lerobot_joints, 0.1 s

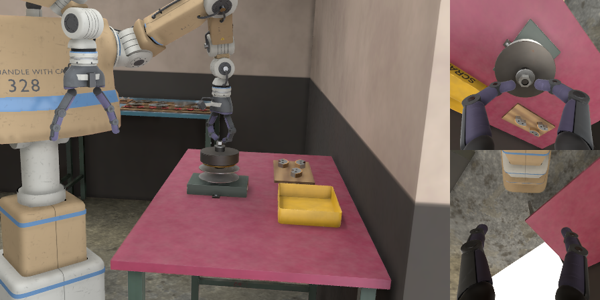R joints 127 -9 -98 98 -70 33 111, 284 7 280, 0 0 -100, 0 100 0, 126, tips 0 -74 146, 0 74 147. L joints 128 24 104 132 46 7 114, 130 535 161, 0 0 -100, -100 3 0, 29, tips 0 23 130, 0 -23 131. Torso joints 539. Base. Camera 1329 -482 513, -73 64 -23, 65 76 3
{"right_j1.pos": 127.2, "right_j2.pos": -9.5, "right_j3.pos": -98.2, "right_j4.pos": 97.8, "right_j5.pos": -69.7, "right_j6.pos": 33.4, "right_j7.pos": 110.8, "right_grip.pos": 100, "right_thumb_x.pos": 0.0, "right_thumb_y.pos": -74.4, "right_thumb_z.pos": 146.1, "right_index_x.pos": 0.0, "right_index_y.pos": 73.6, "right_index_z.pos": 146.7, "left_j1.pos": 128.2, "left_j2.pos": 23.5, "left_j3.pos": 104.3, "left_j4.pos": 132.2, "left_j5.pos": 45.7, "left_j6.pos": 6.8, "left_j7.pos": 114.0, "left_grip.pos": 23, "left_thumb_x.pos": 0.0, "left_thumb_y.pos": 23.1, "left_thumb_z.pos": 130.4, "left_index_x.pos": 0.0, "left_index_y.pos": -22.7, "left_index_z.pos": 130.9, "t1.pos": 539.1, "forward.pos": 0.0, "left.pos": 0.0, "turn_left.pos": 0.0}

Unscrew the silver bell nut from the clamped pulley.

{"right_j1.pos": 127.2, "right_j2.pos": -9.5, "right_j3.pos": -98.2, "right_j4.pos": 97.8, "right_j5.pos": -69.7, "right_j6.pos": 33.4, "right_j7.pos": 110.8, "right_grip.pos": 100, "right_thumb_x.pos": 0.0, "right_thumb_y.pos": -74.4, "right_thumb_z.pos": 146.1, "right_index_x.pos": 0.0, "right_index_y.pos": 73.6, "right_index_z.pos": 146.8, "left_j1.pos": 126.8, "left_j2.pos": 23.3, "left_j3.pos": 104.1, "left_j4.pos": 132.0, "left_j5.pos": 47.2, "left_j6.pos": 6.7, "left_j7.pos": 85.9, "left_grip.pos": 23, "left_thumb_x.pos": 0.0, "left_thumb_y.pos": 23.0, "left_thumb_z.pos": 130.4, "left_index_x.pos": 0.0, "left_index_y.pos": -23.5, "left_index_z.pos": 130.9, "t1.pos": 539.1, "forward.pos": 0.2, "left.pos": -0.1, "turn_left.pos": 0.0}
